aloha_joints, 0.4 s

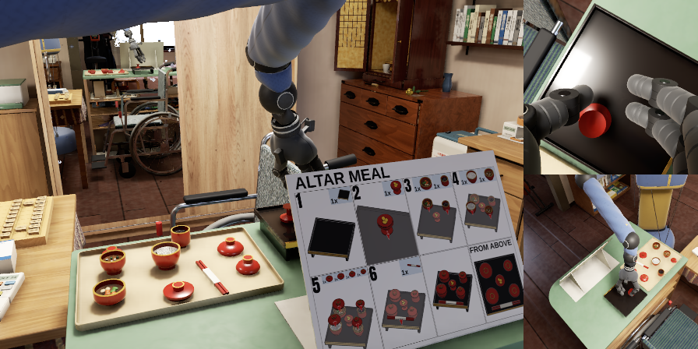R joints 102 28 -120 77 -57 -5 -115, 1035 -243 114, 40 -7 -92, -25 -97 -3, 33, tips 0 -29 177, 15 26 178, -15 27 178. Torso joints 691. Base. Camera 117 -639 502, 83 46 -33, 48 -87 0
[1.785, 0.484, -2.093, 1.339, -0.992, -0.088, -2.005, 0.21, 0.000, -0.029, 0.177, 0.015, 0.026, 0.178, -0.015, 0.027, 0.178, 0.691, 0.000, 0.000, 0.000]

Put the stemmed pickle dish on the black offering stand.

[1.758, 0.451, -2.022, 1.190, -1.114, 0.122, -1.890, 0.28, 0.000, -0.034, 0.177, 0.015, 0.032, 0.178, -0.015, 0.032, 0.178, 0.691, 0.000, 0.000, 0.000]
